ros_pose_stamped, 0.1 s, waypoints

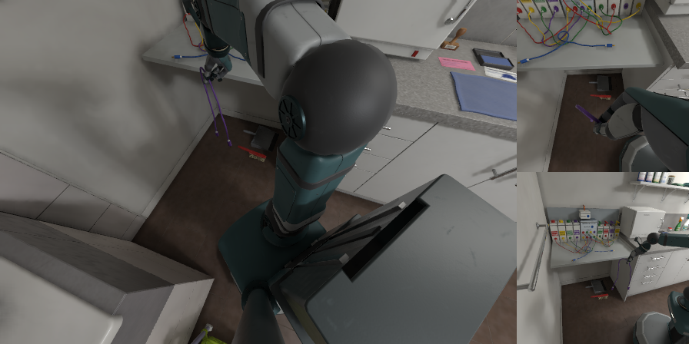R 537 -32 985, 38 55 -74, 19 -83 -52, 0, tips 15 43 124, 17 51 126, 6 45 63. Base. Head -34 60. Camera -5 135 1326, 41 -28 -87, -56 -83 0
pose: {position: {x: 0.5372, y: -0.0324, z: 0.9850}, orientation: {x: -0.932, y: -0.036, z: -0.216, w: 0.288}}
gripper: {position: 0.0000}
thumb: {thumb_x: 0.0146, thumb_y: 0.0429, thumb_z: 0.1244}
index: {index_x: 0.0170, index_y: 0.0515, index_z: 0.1256}
middle: {middle_x: 0.0062, middle_y: 0.0448, middle_z: 0.0629}
base: {forward: 0.0000, left: 0.0000, turn_left: 0.000}
head: {pan: -0.598, tilt: 1.050}

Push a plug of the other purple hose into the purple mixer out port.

pose: {position: {x: 0.5371, y: -0.0324, z: 1.0151}, orientation: {x: -0.932, y: -0.037, z: -0.216, w: 0.287}}
gripper: {position: 0.0005}
thumb: {thumb_x: 0.0178, thumb_y: 0.0697, thumb_z: 0.1116}
index: {index_x: 0.0215, index_y: 0.0251, index_z: 0.1125}
middle: {middle_x: 0.0062, middle_y: 0.0443, middle_z: 0.0632}
head: {pan: -0.589, tilt: 1.051}
